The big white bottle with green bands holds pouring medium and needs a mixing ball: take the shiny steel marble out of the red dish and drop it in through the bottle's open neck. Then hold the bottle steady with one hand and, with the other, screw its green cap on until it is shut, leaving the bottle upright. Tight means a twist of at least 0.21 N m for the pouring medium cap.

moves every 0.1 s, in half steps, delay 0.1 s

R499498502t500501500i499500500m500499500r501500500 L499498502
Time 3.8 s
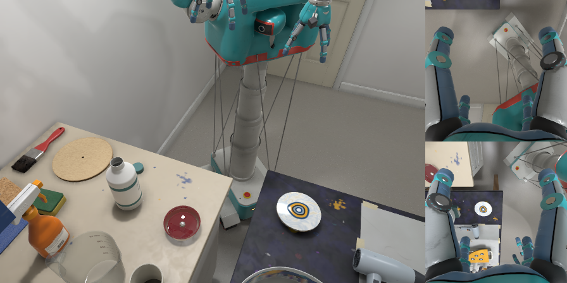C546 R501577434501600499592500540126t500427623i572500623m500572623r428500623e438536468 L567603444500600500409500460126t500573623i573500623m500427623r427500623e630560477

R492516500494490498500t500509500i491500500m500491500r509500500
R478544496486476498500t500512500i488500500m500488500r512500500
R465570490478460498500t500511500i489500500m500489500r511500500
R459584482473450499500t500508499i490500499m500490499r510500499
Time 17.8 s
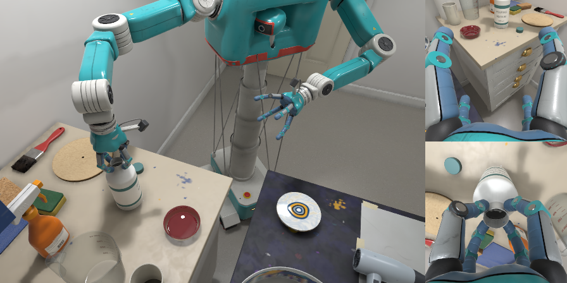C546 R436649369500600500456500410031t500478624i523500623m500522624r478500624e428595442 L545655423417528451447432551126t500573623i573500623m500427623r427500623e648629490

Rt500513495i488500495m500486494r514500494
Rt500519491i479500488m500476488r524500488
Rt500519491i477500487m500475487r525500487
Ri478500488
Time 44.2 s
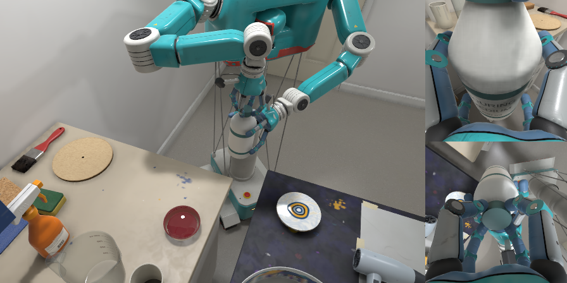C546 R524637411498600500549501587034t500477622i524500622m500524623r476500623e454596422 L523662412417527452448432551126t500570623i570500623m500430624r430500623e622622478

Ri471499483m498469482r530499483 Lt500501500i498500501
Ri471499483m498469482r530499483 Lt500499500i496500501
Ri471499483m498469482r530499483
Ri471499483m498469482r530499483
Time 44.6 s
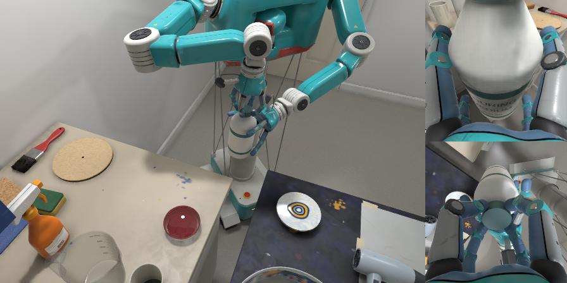C546 R524637411498600500549501587034t500477622i524500622m500524623r476500623e454596422 L523662412417528452448432551126t500574623i574500623m500427624r428500623e622622478

Ri471499483m498469482r530499483 L501498502
Ri471499483m498469482r530499483 L518492511
R498494501i471499483m498469482r530499483 L537484523
R481494494i471499483m498469482r530499483 L551476531
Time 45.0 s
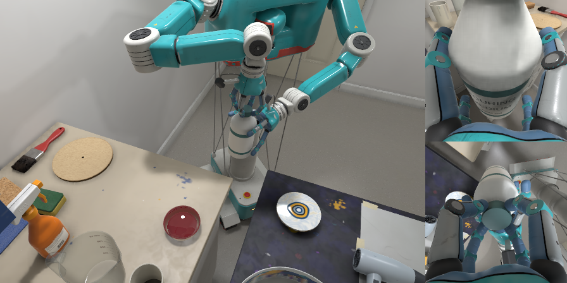C546 R524637411498600500549501587034t500477622i524500622m500524623r476500623e454596422 L525662412417528452448432551126t500572623i573500623m500427624r428500623e624623479

R459496482i471499483m498469482r530499483 L555472534
R434498470i471499483m498469482r530499483 L547472530
R419498464i471499483m498469482r530499483 L538474526
R411500462i471499483m498469482r530499483 L524482517
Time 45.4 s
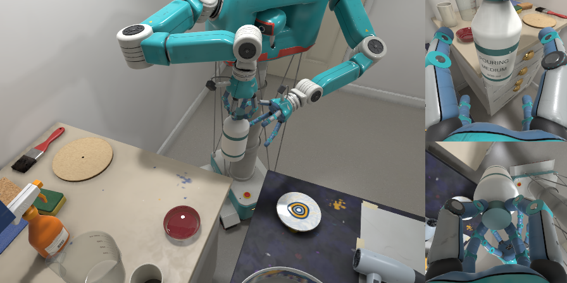C546 R513638406498600500549501587034t500477622i524500622m500524623r476500623e443593428 L537656419417528452447432551126t500572623i573500623m500427624r428500623e641629486

R411502462499500498500i471499483m498469482r530499483 L510490509
R409502461i471499483m498469482r530499483
R409502461i471499483m498469482r530499483
R411502462i471499483m498469482r530499483 L499498502
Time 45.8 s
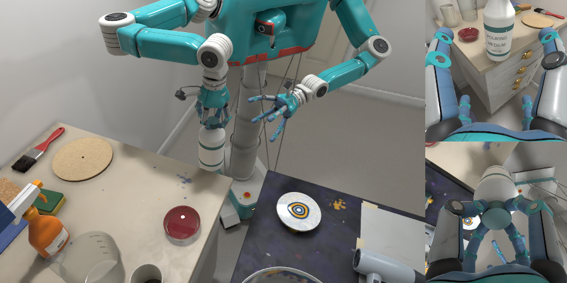C546 R496639398499600500549501587034t500477622i524500622m500524623r476500623e434590435 L539655421417528452447432551126t500572623i573500623m500427624r428500623e642629487

R412504460i471499483m498469482r530499483
R412502460i471499483m498469482r530499483
R409502461501500498500i471499483m498469482r530499483
R409502461i471499483m498469482r530499483
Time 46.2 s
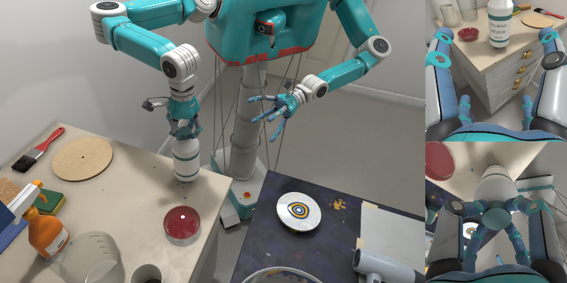C546 R477641389499600500549501587034t500477622i524500622m500524623r476500623e427586442 L539655421417528452448432551126t500572623i573500623m500427624r428500623e642629487

R412502460i471499483m498469482r530499483
R412502460498500499500i471499483m498469482r530499483
R411504462i471499483m498469482r530499483
R411504462i471499483m498469482r530499483
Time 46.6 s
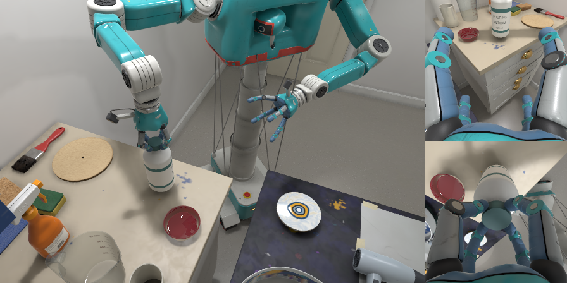C546 R457643380500600500548500587034t500477622i524500622m500524623r476500623e425585445 L539655421417528452448432551126t500572623i573500623m500427624r428500623e642629487

R414502461i471499483m498469482r530499483
R426506466498500499500i471499483m498469482r530499483
R446510476i471499483m498469482r530499483
R468516489i471499483m498469482r530499483
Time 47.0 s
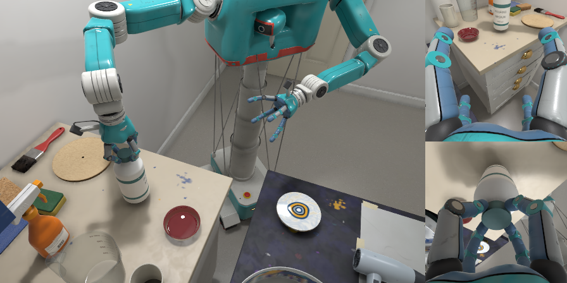C546 R439645371500600500548500587034t500477622i524500622m500524623r476500623e426588443 L539655421417528452448432551126t500572623i573500623m500427624r428500623e642629487

R487518496i471499483m498469482r530499483
R496512501i471499483m498469482r530499483
Ri471499483m498469482r530499483
Ri471499484m498469482r530499483
